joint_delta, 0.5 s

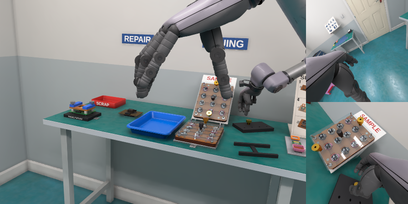R joints -40 51 108 4 -74 115, 238 -583 86, 0 0 -100, 9 -100 0, 37, tips 15 21 124, 23 73 126, 5 73 125, -11 40 66, -27 38 59. L joints 34 -2 107 -2 -103 -1, 579 258 347, 0 0 -100, -100 0 0, 96, tips 15 12 123, 26 -105 124, 5 -106 125, -16 -106 122, -40 -102 103. Torso joints 552. Base. Camera 604 624 421, 6 -97 -25, -100 -7 4

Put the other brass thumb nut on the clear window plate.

R459510485504519564501t500500500i500500500m500501500r500500500l500500500 L500499500498501499500 B500500500
